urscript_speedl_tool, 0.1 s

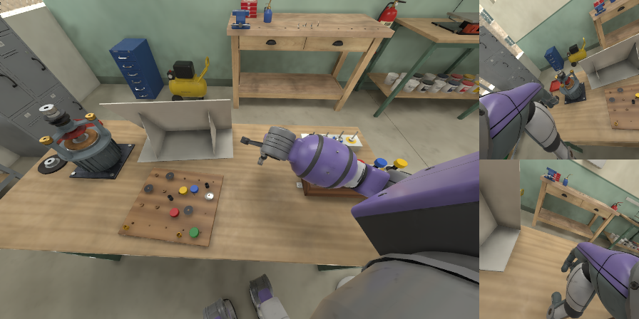R 87 478 381, -15 99 6, 35 -1 94, 26, tips 16 18 107, 16 75 108, 7 44 74, -10 40 66. L -456 137 8, 0 100 0, 41 0 -91, 96, tips 15 12 123, 21 -106 124, 4 -106 125, -12 -107 122. Base. Head -24 53. Camera 567, 0 80 60, 100 0 0

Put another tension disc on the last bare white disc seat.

speedl(in_tool([0.130, -0.195, 0.046, -0.01, 0.00, 0.03]), a=5) # right
rq_move(186) # right
set_thumb([0.000, 0.000, 0.000]) # right
set_index([0.000, 0.000, 0.000]) # right
set_middle([0.000, 0.000, 0.000]) # right
set_ring([0.000, 0.000, 0.000]) # right
speedl(in_tool([0.000, 0.000, 0.000, 0.00, 0.00, 0.00]), a=5) # left
rq_move(0) # left
set_thumb([0.000, 0.000, 0.000]) # left
set_index([0.000, 0.000, 0.000]) # left
set_middle([0.000, 0.000, 0.000]) # left
set_ring([0.000, 0.000, 0.000]) # left
set_base([0.000, 0.000, 0.00])
set_head([0.00, 0.00])
